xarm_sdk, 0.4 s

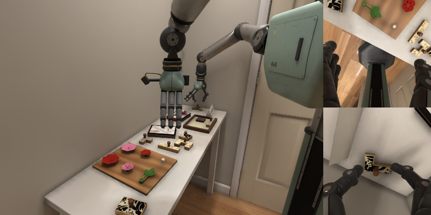R 283 -700 91, -1 0 -100, 98 19 -1, 47, tips 0 -33 145, 23 101 131, 0 32 146, -23 102 129. L 484 34 251, 0 0 -100, 0 -100 0, 126, tips 0 76 145, 23 -74 147, 0 -74 147, -23 -74 147. Base. Camera 479 589 462, 6 -94 -32, -100 -7 0
right.set_servo_cartesian([282.6, -700.0, 91.3, -179.5, -0.1, 101.0])
right.set_gripper_position(318)
right.move_thumb(0.0, -33.3, 144.8)
right.move_index(23.0, 100.6, 131.0)
right.move_middle(0.0, 31.6, 146.3)
right.move_ring(-23.0, 102.3, 129.4)
left.set_servo_cartesian([483.9, 34.2, 250.6, -179.9, 0.1, 0.0])
left.set_gripper_position(850)
left.move_thumb(0.0, 75.7, 144.9)
left.move_index(23.0, -74.1, 146.5)
left.move_middle(0.0, -74.1, 146.5)
left.move_ring(-23.0, -74.1, 146.5)
base.move(0.0, 0.0, 0.0)

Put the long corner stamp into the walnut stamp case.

right.set_servo_cartesian([290.3, -737.4, 89.1, -179.2, 0.1, 88.5])
right.set_gripper_position(320)
right.move_thumb(0.0, -32.9, 144.7)
right.move_index(23.0, 102.5, 129.4)
right.move_middle(0.0, 31.7, 146.2)
right.move_ring(-23.0, 102.0, 129.0)
left.set_servo_cartesian([483.9, 34.1, 250.6, -179.9, 0.2, 0.0])
base.move(0.1, 0.1, 0.0)
